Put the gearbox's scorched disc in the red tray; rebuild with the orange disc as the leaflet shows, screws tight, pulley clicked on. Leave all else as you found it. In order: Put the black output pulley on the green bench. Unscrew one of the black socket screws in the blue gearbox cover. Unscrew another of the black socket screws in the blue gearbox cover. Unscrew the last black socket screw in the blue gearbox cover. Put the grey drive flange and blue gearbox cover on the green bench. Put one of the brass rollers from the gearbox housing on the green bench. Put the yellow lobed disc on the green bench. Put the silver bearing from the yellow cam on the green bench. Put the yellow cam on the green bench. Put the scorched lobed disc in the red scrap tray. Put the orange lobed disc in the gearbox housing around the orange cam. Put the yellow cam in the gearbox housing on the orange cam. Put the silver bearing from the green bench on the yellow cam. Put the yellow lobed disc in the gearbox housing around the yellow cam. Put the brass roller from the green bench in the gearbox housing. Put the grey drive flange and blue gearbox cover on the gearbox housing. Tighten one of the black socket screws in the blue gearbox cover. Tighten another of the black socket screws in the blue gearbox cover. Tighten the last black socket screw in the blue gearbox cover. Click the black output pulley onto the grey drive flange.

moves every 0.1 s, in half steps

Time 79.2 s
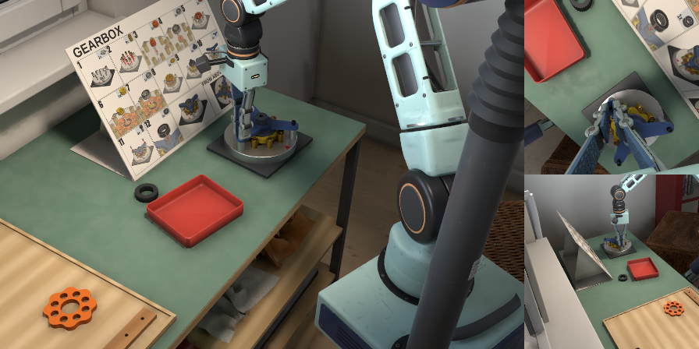C539 R500703537501600500439500579008e551587482

R498498500498394502500
R500498498498410502500
R500498498500446500500
R500500498500482500500
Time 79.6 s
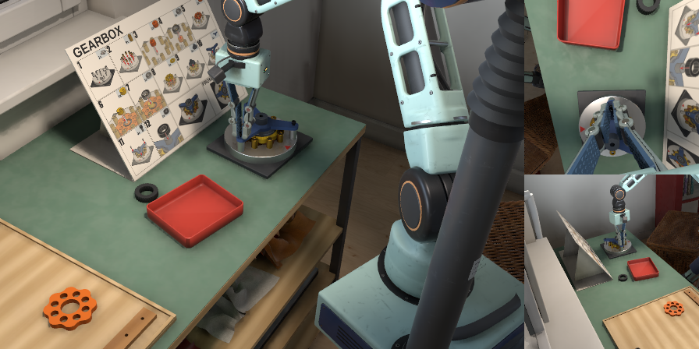C539 R500703537500600500407500537008e556589485

hold
hold
R500502498500500500500
R500502498500500500514
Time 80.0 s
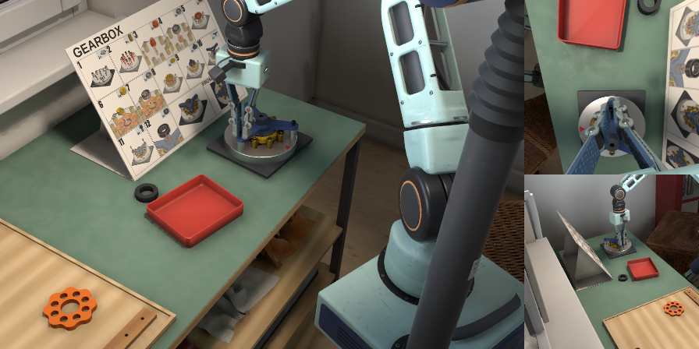C539 R500703537500600500407500537009e556589485

R500502498500500500510
hold
R500500502
hold
hold
